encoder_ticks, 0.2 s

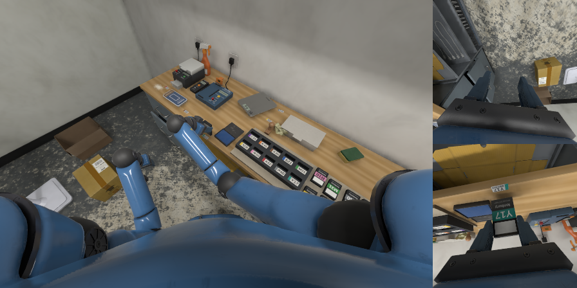R joints -41 33 79 -46 -103 71, 599 24 88, 50 -50 -71, 71 71 0, 51. L joints 20 -4 127 0 -105 0, 423 341 4, 28 10 -95, -34 94 0, 59. Torso joints 578. Base. Camera 100 -4 690, 54 -3 -84, -6 -100 0
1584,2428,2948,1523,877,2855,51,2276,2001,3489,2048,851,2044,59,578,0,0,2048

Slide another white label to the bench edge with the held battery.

1587,2434,2977,1517,855,2828,44,2276,2001,3489,2048,851,2044,59,578,0,0,2048
